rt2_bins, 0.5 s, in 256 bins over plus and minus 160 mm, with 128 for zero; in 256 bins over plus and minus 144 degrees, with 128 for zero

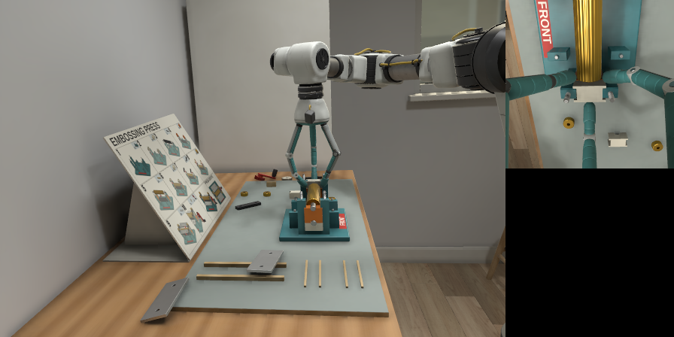R 403 -300 98, 0 -1 -100, 76 -66 1, 38, tips 0 -25 199, 21 12 199, -23 13 200. Base. Camera 556 721 379, -1 -97 -23, -100 2 -6

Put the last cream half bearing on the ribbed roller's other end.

0 129 125 143 128 128 127 196 128 127 129 128 128 128 128 128 128 128 128 128
